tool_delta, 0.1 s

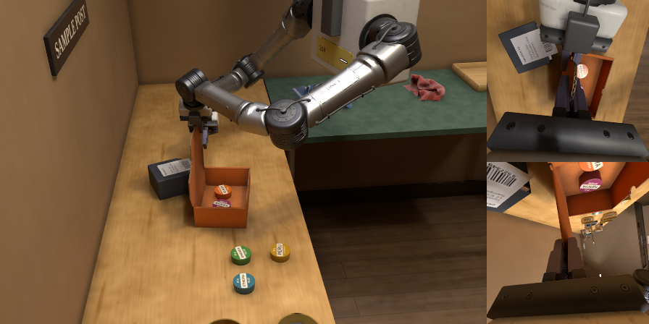R -152 809 1469, -4 59 -81, 100 0 -4, 6. L -155 730 1436, 2 94 35, 100 0 -6, 2. Base. Camera 985, -1 51 86, 100 2 0

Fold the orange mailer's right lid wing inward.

R499501501501500501494 L500500500500500500498 B500500500
